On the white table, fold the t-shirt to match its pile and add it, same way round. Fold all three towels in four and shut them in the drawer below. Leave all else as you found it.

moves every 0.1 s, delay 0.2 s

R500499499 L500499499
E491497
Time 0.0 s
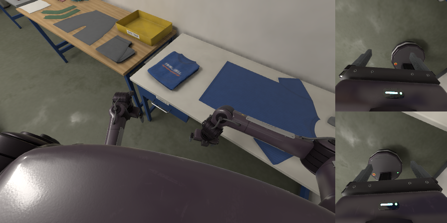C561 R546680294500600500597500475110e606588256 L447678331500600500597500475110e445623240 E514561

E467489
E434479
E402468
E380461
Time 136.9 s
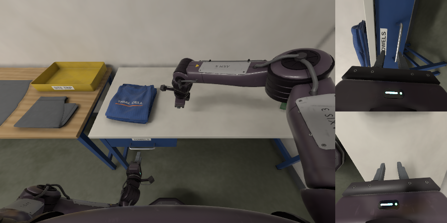C550 R516635372502593536513464593034e568541302 L458689319501531595500595469034e407615250 E500550

L500519512504500500500
L500509506
hold
hold
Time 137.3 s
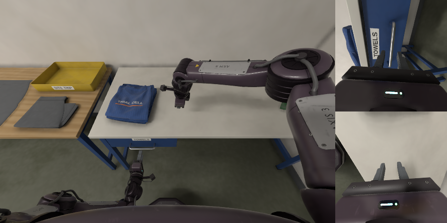C550 R516635371502593536513464593034e568541302 L458697324501525597500597475034e416620248 E500550

hold
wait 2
L501500500
hold
hold
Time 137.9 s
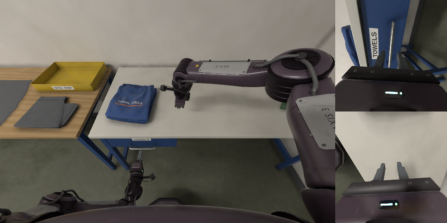C550 R516635372502593536513464593034e568541302 L458697324501526597500597474034e416620248 E500550

hold
L500501508
L500504517
L500505521
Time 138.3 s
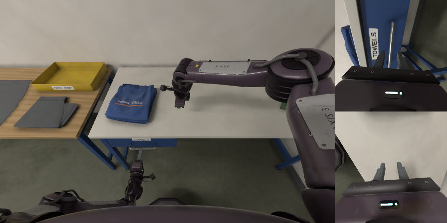C550 R516635372502593536513464593034e568541303 L458697326501526597500597474034e416620248 E500550

L500504520
L500504519
L500504517
L501502510
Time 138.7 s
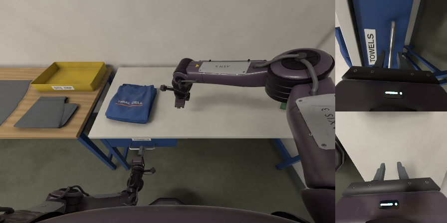C550 R516635371502593536513464593034e568541302 L458700335501526597500597474034e420621251 E500550

hold
hold
L500499499500500500495
hold
L500499500500500500495
